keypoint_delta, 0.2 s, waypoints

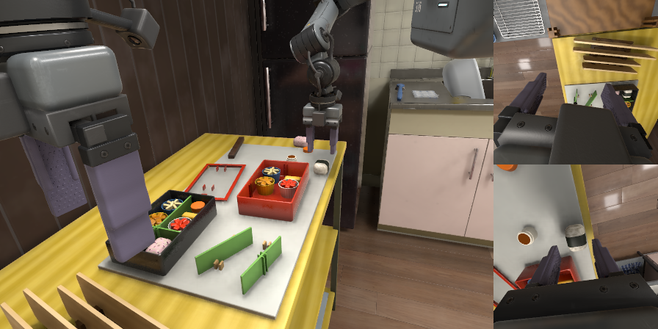R 186 341 825, 0 100 0, 89 0 -45, 53. L -131 129 209, 0 100 0, -78 0 62, 94. Base. Camera 1279, -3 41 91, 100 8 0

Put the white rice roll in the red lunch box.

R500501500504500497496500502 L500500500
